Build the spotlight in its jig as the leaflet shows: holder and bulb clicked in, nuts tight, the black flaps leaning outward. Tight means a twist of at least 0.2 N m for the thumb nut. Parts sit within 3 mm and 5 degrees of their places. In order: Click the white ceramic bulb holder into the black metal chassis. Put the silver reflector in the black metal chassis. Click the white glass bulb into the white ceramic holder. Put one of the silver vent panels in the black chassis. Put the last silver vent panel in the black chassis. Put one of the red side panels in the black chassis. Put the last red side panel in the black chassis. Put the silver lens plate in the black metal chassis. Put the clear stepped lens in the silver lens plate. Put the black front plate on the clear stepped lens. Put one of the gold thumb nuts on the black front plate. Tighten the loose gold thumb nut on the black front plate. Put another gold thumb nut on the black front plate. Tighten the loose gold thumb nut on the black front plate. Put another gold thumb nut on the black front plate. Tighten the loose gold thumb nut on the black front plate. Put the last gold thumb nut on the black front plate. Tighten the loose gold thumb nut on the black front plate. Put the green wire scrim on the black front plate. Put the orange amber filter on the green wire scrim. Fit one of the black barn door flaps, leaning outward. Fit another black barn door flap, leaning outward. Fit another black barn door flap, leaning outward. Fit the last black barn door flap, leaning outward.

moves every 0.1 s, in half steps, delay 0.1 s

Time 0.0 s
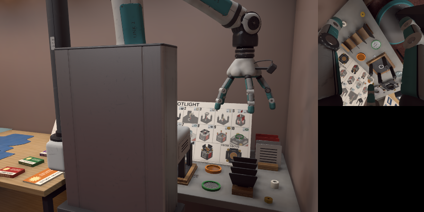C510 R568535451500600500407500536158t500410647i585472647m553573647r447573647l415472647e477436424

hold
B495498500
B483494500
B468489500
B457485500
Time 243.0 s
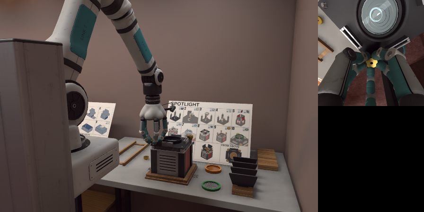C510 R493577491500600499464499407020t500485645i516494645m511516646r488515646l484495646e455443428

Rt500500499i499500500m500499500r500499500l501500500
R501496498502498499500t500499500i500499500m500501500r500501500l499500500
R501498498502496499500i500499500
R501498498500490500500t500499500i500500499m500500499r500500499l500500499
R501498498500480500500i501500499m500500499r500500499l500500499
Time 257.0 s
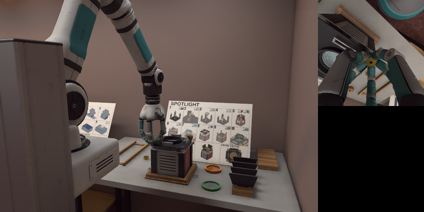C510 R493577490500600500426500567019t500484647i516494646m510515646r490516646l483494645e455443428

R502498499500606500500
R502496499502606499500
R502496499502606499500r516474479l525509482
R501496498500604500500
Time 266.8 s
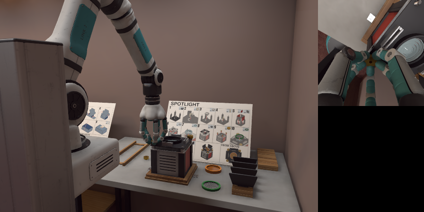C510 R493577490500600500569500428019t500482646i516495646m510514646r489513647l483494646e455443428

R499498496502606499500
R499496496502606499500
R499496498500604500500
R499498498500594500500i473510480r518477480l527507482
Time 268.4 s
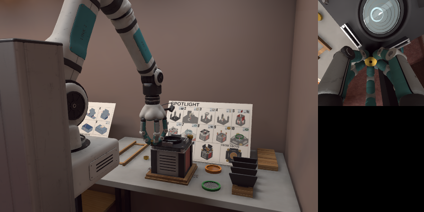C510 R493577490500600500472500404024t500480646i519495647m512516647r487515647l481493646e455443428

R499498498500410500500i503498499m502502499
R501498498500396500500r499502500l498499500
R501498496500394500500i502499500r499502500
R501498496500392500500t500500501i502499501m501501501l499500501
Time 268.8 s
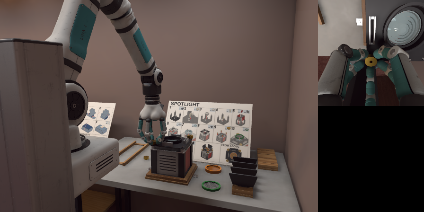C510 R493577490500600500544499410029t500477645i521493646m514518646r486517646l478492645e455443428

R499498498500392500500t500499501m500501501r500502500
R499498498500392500500m500501501
R501498498500392500500m500501500
R501498498500394500500
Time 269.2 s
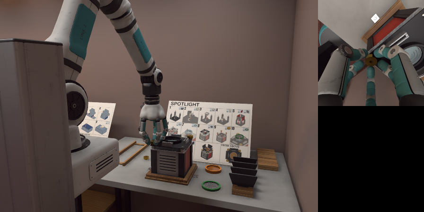C510 R493577490501600500595499470031t500476646i523493647m514519647r486519646l477492646e455442428

R501498498500394500500
R499500498500392500500
R499500498498392501500
R499498496498392501500
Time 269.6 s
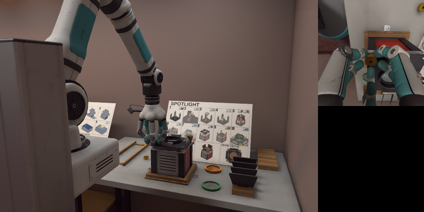C510 R493577490501600500593499537031t500476646i523493647m514519646r486519646l477492646e455442428

R501498498500392500500
R501498498500394500500
R499498498500394500500
R499498498500392500500
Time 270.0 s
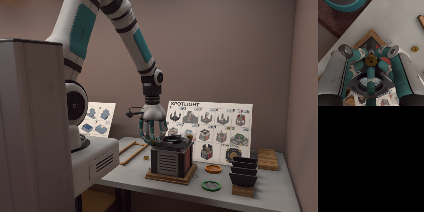C510 R493577490500600500529500596031t500476646i523493647m514519646r486519646l477492646e455443428

R501498498500392500500
R501498498500392500500
R499498496500392500500
R499498496500394500500
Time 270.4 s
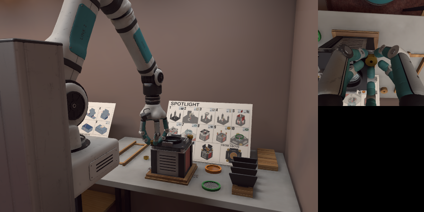C510 R493577490500600500461500592031t500476646i523493647m514519646r486519646l477492646e455443428

R499498498500394500500
R501500498500392500500
R501500498500392500500
R501498498500392500500
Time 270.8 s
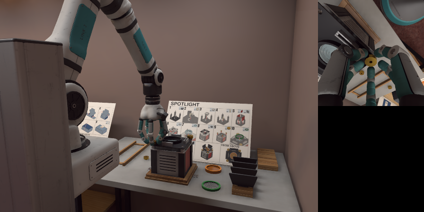C510 R493577490499600500404499527031t500476646i523493647m514519646r486519646l477492646e455443428

R499498498499392498500
R499498498500394500500
R499498498500424500500
hold
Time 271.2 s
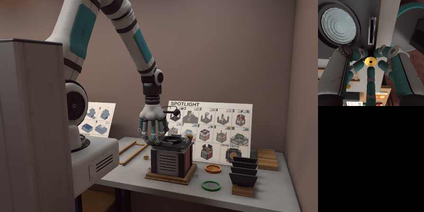C510 R493577490500600499409500458031t500476646i523493647m514519646r486519646l477492646e455443428

R499498496500494500500
hold
Ri499500500
Rt500504500i496501500m498497500r502497500l503501500
Ri495502500m497496500l504502500
R501498498502502499500t500504500i495502500r503497500l504502500
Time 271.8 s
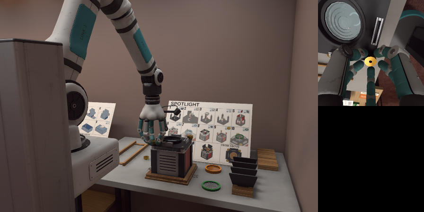C510 R492577490500600499410499456028t500478646i521493647m513518646r487518646l478493646e455443428

R501498498502504499500t500505500i495502500m497496500r503496500l504502500
R499500498500512500500i499500500m497496500l501500500
R499500498500522500500t500501499i497501498m499498499r501498499l503500499
R499500498500550500500t500509494i485505491m492489492r508489492l514504492
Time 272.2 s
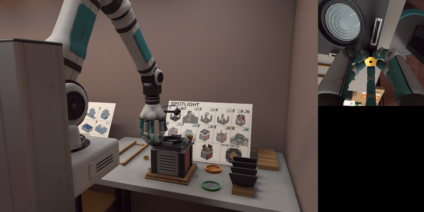C510 R493577490500600500409500459022t500481647i518494648m511515647r489516647l480494647e455443428

R501500498500584500500t500517490i475508484m485481485r513480485l524507485
R501498498500602500500t500521487i471510480m483478480r516477481l528509480
R501498498500608500500i472509480m483478481l527508481
R499498498502610499500t500519488
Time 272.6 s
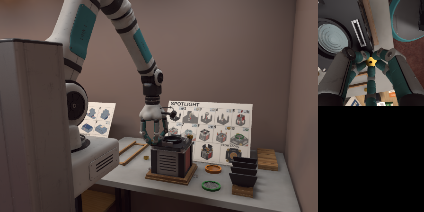C510 R493577490500600499401500512019t500482646i516495646m510514646r490515646l482495646e455443428

R501496498502610499500i473507481r514477482
R501496498500608500500
R501498498501608502500
R501496498500608500500
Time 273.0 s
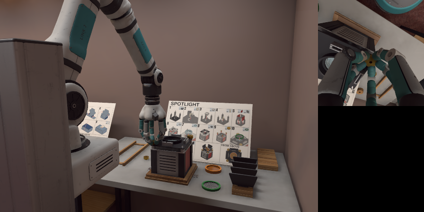C510 R492577490500600500440500580019t500483646i516496646m510514646r490515645l483495646e455443428

R501496498500608500500
R501498498500606500500
R501496498502604499500
R501496496502604499500
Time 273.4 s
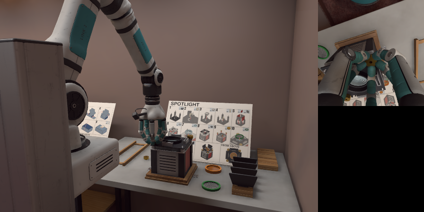C510 R492577490500600500524500597019t500483646i516495646m510514646r490515645l483495646e455443428

R501496496500604500500
R501496496500604500500i472507481r513476482l526508482
R501498496500604500500
R501496496500604500500
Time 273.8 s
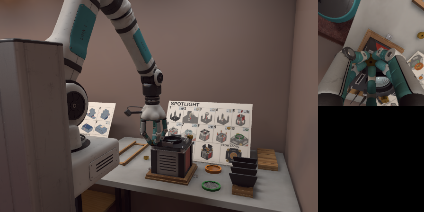C510 R492577490500600500579500561019t500483646i516495646m511513646r491516645l483495646e455443428

R501496496500604500500i473510481m481480481r511474482l527505482
R501496496500606500500i476514481m478483482r509473482l528500482
R501496496500606500500i477517481m476485482r507472482l528496482
R501496496500604500500i477518481m475486482r506472482l529495482
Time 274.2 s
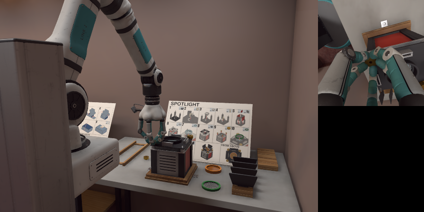C510 R492577490500600500599500489019t500483645i513490646m514509645r494517645l482501645e455443428

R501496496500604500500
R501496496500596500500i477519481m474487482r506472482l529494482
R501496496500560500500i478520481r506472482l530492482
hold
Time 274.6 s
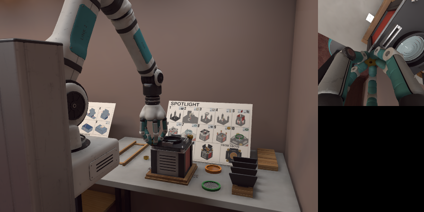C510 R493577490500600500566500425019t500483646i514490646m514509645r493516645l482500645e455443428

Rt501519488i478521481m472488482r505471482l530490482
Rt501519488i479522481m472489482l531489482
Rt501514492i481513487m481488487r505479488l524497487
Rt500504498i495505497m494497497r502494497l507499497
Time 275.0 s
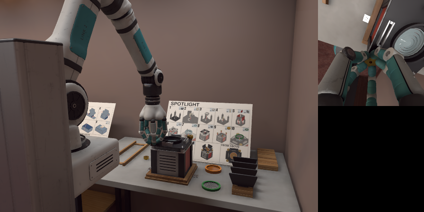C510 R493577490500600500560500420018t500482646i514491646m513510645r491515645l482498646e455443428

Rt500499500i500499500m501500500r501501500l500501500
Rr501501500
Ri500500499m500501499l500500499
Rt500500499i500501499m500501499r499501499l499499499
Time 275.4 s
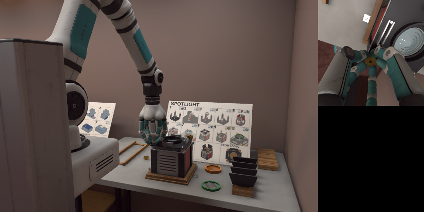C510 R493577490500600500559500419023t500480646i516488647m516511646r492518646l480499646e455443428

Rt500498499i503501499m501503499r498503499l497499499
Rt500494500i508501500m501508501r494504500l495496500
Rt500494500i509502500m500509501l496495501
Rt500497501i507502501r495501502l497495502
Ri503502501m499503501l499497501
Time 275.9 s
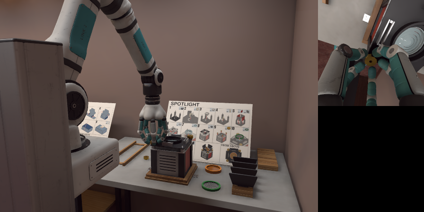C510 R493577490500600499559500419034t500474646i523490646m516518646r487521645l476495646e455443428

Rm499502501
Rl500499500
Rm499502501l500499500
Rm500502501
Rm500502501
hold
R499494498m500503501
R498472499
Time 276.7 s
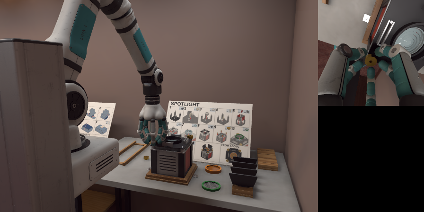C510 R493577490500600499559500419035t500474647i525492647m515520647r485521647l476492647e455443428

R494448500502494499500m501501500
R478442504502478499500m501499500
R459454511500462500500m500499499
R438478523498440501500
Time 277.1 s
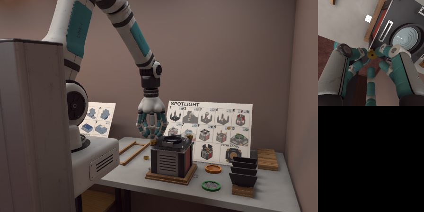C510 R491568490500600500565500424036t500474647i525492647m515522647r485521647l476492647e451440423

R423502529498424501500
R413524531500414500500
R410536534501410502500
R413544538501408502500
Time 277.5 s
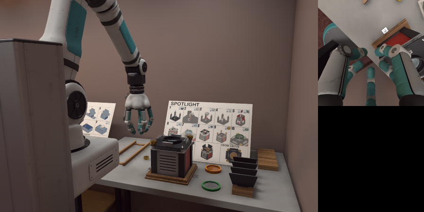C510 R475568496501600500594499466035t500474647i525492647m515521646r485521647l476492647e447440424

R419546546501408502500
R425548553501408502500
R431548558501408502500
R436548565502408501500
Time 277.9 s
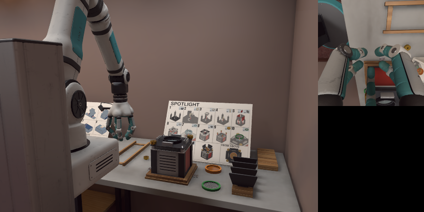C510 R457578506501600499594500533035t500474647i525492647m515521646r485521647l476492647e444444435

R441548567502408501500
R444548571501408502500
R445546575500408500500
R448546578502408499500
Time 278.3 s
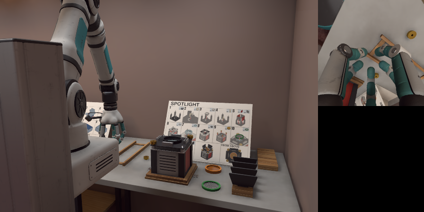C510 R444589521500600499552500585035t500474647i525492647m515521646r485521647l476492647e440453451

R453546579502408501500
R457544578501412502500
R461540572501420502500
R469532556502438501500
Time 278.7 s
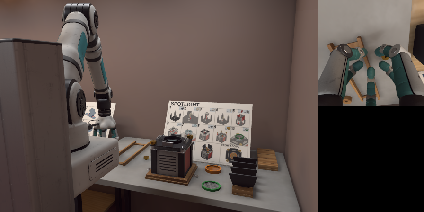C510 R432600541500600499480501598035t500474647i525492647m515521646r485521647l476492647e434470468

R479520539502458501500
R492508517502478499500
R499502502
R501500498
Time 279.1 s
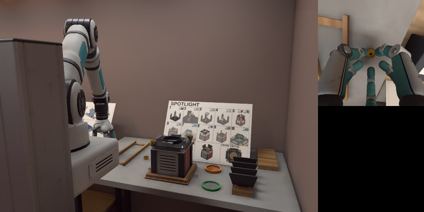C510 R428605548500600500454500589035t500474647i525492647m515521646r485521647l476492647e433474471

hold
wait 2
R501500496
R501504496
R501512496
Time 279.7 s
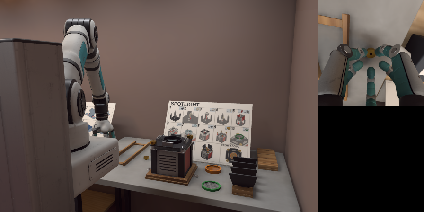C510 R428605548500600500455500589035t500474647i525492647m515521646r485521647l476492647e433475471

R501520496
R501524498
R501522498
R501518498
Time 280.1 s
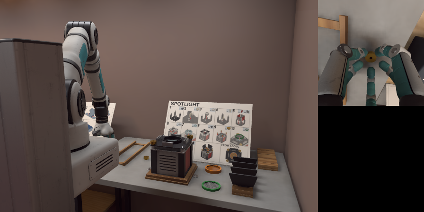C510 R428610548500600500455500589035t500474647i525492647m515521646r485521647l476492647e433478473

R501512498
hold
R501500498
hold
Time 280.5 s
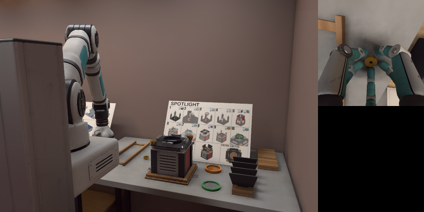C510 R429612548500600500455500589035t500474647i525492647m515521646r485521647l476492647e433479474

hold
Rt500503500i496501500m499497500r502497500l504501500
Rt500505500i495502500m498496500r503495500l505501500
Rt500505500i495502500r503495500l505501500
Rt500505500i494502500m497496500r504495500l505502500
Rt500505500i494502500m497496500r504495500l505502500
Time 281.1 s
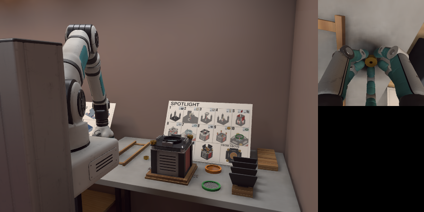C510 R429612548500600500455500589026t500479647i520493647m513518646r488517647l480493647e433479474

Rt500505500i494502499m497496500r502497499l505502500
Rt500501499i497501498m499499499r502497498l502501498
Rt500507496i490503494m495493495r507491494l510503494
Rt500512493i482506489m490486490r512484489l517505489
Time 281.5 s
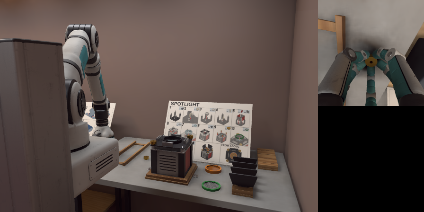C510 R429612548500600500455500589022t500482647i518494647m512516646r489515647l482494647e433479474

Rt500516491i478507486m488483488r514480486l521507487
hold
Ri479508487l520506488
hold
Rl520505488
hold
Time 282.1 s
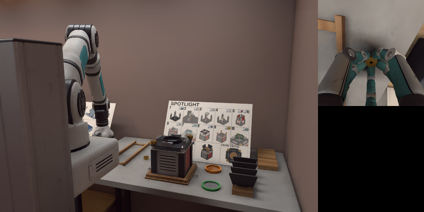C510 R429612548500600500455500589020t500482646i517494647m511515646r490514647l483495646e433479474

R501484498
R503462497500498500500
R514436492500490500500
R531416485500478500500
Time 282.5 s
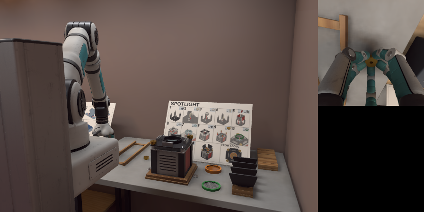C510 R429607548500600500453500588020t500483646i517494647m511515646r490514647l483495646e433477473

R554410479500462500500
R573416470500446500500
R588426464500434500500
R597436460498428501500
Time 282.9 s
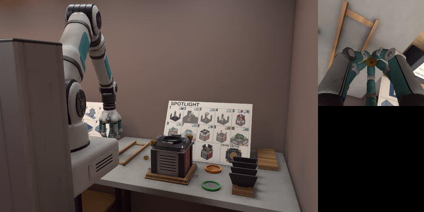C510 R441590543500600501428499569020t500483646i517494647m511515646r490514647l483495646e438465464

R601448459498424499500
R605456460499422498500
R607460459500420500500
R608464457500418500500
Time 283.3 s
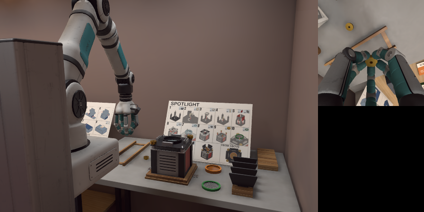C510 R463579534500600500402500520020t500483646i517494647m511515646r490514647l483495646e447456454

R608468455499418498500
R610472454499416498500
R607474457499418498500i480509487m490483489r512481486l520505488
R601476461499424498500
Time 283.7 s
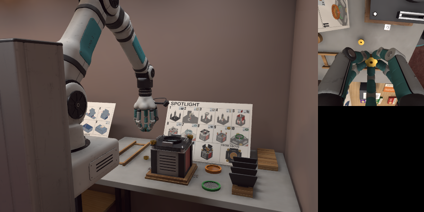C510 R489572524499600500411500454019t500483646i517494647m511515646r490514647l483495646e457452446

R584480465499436498500
R563484473499452498500
R539490483500470500500
R516496491
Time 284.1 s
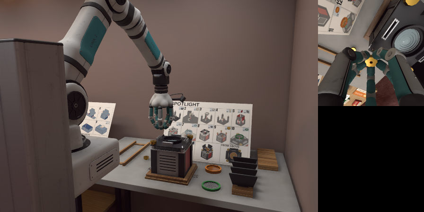C510 R503569519500600500433500426019t500482646i517494647m511515646r490514647l483494646e461452443

R503500497499496498500
hold
hold
hold
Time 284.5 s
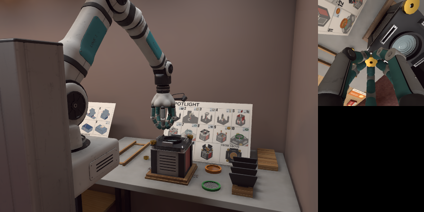C510 R504570519500600500435500424019t500482646i517494647m511515646r490514647l483494646e462452443

hold
R499508498
R499518496
R499522496
R501520498
